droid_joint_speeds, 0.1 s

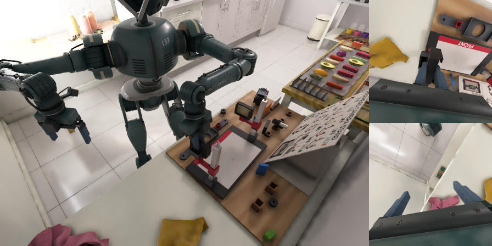R joints 118 82 -101 119 101 -102 67, 350 -371 1018, 1 0 -100, 50 87 0, 110. L joints 94 15 -87 84 82 -95 92, 515 35 976, 17 8 -98, -41 91 0, 19. Torso joints 358. Base. Camera 912 -192 1544, -64 28 -71, 39 92 0

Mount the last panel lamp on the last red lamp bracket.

[0.00, 0.00, 0.00, 0.00, 0.00, 0.00, 0.00, 0.00, -0.04, 0.00, -0.02, 0.00, -0.04, 0.03, 0.00, 0.88, 0.000, 0.000, 0.000, 0.00]
